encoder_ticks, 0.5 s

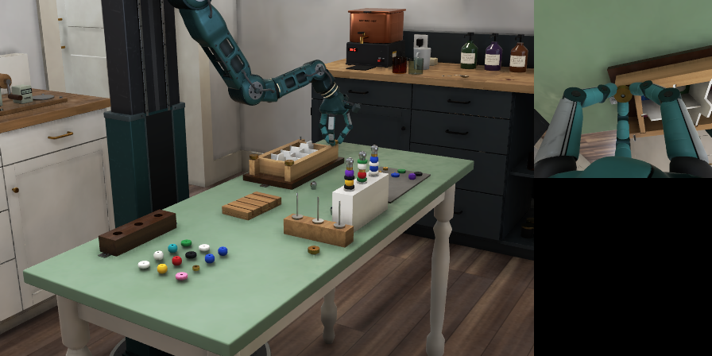R joints -73 26 76 -17 -66 -155, 253 479 81, 0 0 -100, -65 -76 0, 21, tips 0 -19 151, 17 10 151, -16 9 151. Torso joints 762. Base. Camera 1352 -1413 644, -56 77 -30, 81 58 -2
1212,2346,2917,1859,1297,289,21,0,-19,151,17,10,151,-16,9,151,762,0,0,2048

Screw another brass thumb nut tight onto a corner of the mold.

1158,2504,2629,1592,996,1034,6,0,-14,149,10,6,148,-8,5,148,762,0,0,2048
